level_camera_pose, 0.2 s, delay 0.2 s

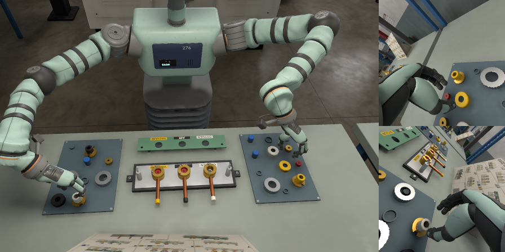R -318 684 350, 0 100 0, 97 0 -24, 40, tips 13 13 105, 20 66 105, 5 66 105. L 329 664 483, 0 100 0, -84 0 54, 32, tips 12 -17 104, 20 -62 105, 6 -62 105. Base. Camera 771, 2 75 66, 100 -2 0
R420671337500600500597500476040t500500500i500500500m500500500 L582666371500600500416500554032t500500500i500500500m500500500 B500500500

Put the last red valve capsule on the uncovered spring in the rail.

R421671338500600500597500476040t500499500 L599673373500600501417500556032
